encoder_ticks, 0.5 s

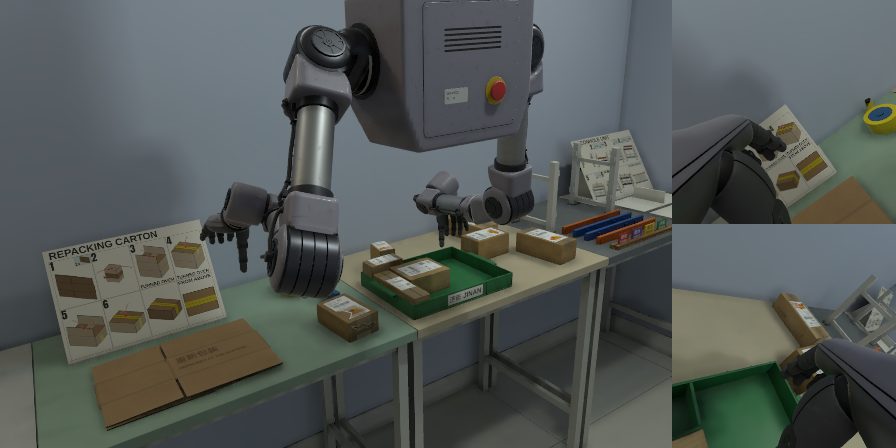R joints 1 8 82 -24 -63 63, 456 -409 950, 0 1 -100, 58 -82 -1, 91, tips 15 -3 125, 25 101 126, 5 104 125, -16 106 121, -40 102 103. L joints -41 24 137 -4 -41 27, 329 320 1121, 31 0 -95, -95 0 -31, 96, tips 15 12 123, 26 -105 124, 5 -106 125, -16 -106 122, -40 -102 103. Torso joints 698. Base. Camera -778 650 1548, 84 -45 -32, -49 -87 -6
2063,2140,2977,1777,1329,2768,91,15,-3,125,25,101,126,5,104,125,-16,106,121,-40,102,103,1577,2320,3608,2002,1578,2352,96,15,12,123,26,-105,124,5,-106,125,-16,-106,122,-40,-102,103,698,0,0,2048

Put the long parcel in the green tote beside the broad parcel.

2161,2171,2840,1751,1229,2988,96,15,-11,124,25,105,125,5,107,125,-16,107,121,-40,101,104,1577,2320,3608,2003,1577,2352,96,15,12,123,26,-105,124,5,-106,125,-16,-106,122,-40,-102,103,698,0,0,2048
